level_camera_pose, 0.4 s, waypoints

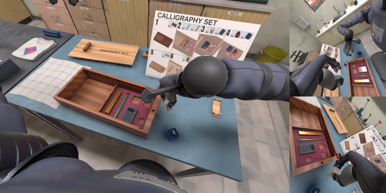R 81 368 233, 11 99 -8, -29 10 95, 16, tips 15 30 124, 23 61 126, 6 62 125, -10 43 56, -22 41 51. L -161 89 299, -1 100 0, -100 -1 -4, 24, tips 16 -27 124, 24 -67 125, 7 -67 125, -10 -40 66, -21 -39 60. Base. Head 16 56. Camera 512, 0 82 57, 100 0 0
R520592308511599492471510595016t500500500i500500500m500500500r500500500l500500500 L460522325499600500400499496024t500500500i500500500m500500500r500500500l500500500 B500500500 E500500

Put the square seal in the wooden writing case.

R500596306510598483524514596001t502523491i498488496m500491496r499500500l501499501
